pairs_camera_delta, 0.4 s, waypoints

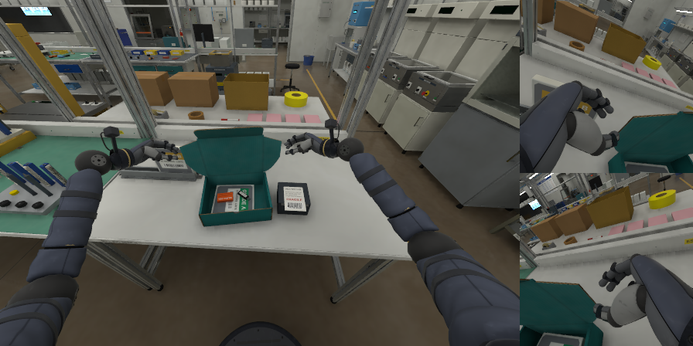R 113 -96 676, -85 30 43, 11 -71 70, 28, tips 15 26 125, 24 68 126, 6 68 125, -10 40 66, -21 39 59. L -318 -72 643, 81 18 56, 32 67 -68, 29, tips 15 -25 124, 24 -69 125, 7 -69 125, -10 -40 66, -21 -39 60. Base. Camera 593, 0 -73 -68

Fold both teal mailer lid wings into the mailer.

R: position x=-3 y=-7 z=+0 rotation rx=+0.4 ry=-0.5 rz=+0.0 grip=+2 thumb thumb_x=+0 thumb_y=-1 thumb_z=+0 index index_x=+0 index_y=+0 index_z=+0 middle middle_x=+0 middle_y=+0 middle_z=+0 ring ring_x=+0 ring_y=+1 ring_z=+0 little little_x=+0 little_y=+0 little_z=+0 | L: position x=+1 y=+0 z=-1 thumb thumb_x=+0 thumb_y=+0 thumb_z=+0 index index_x=+0 index_y=-1 index_z=+0 little little_x=+0 little_y=+0 little_z=+0 | base forward=+0 left=+0 turn_left=+0.0
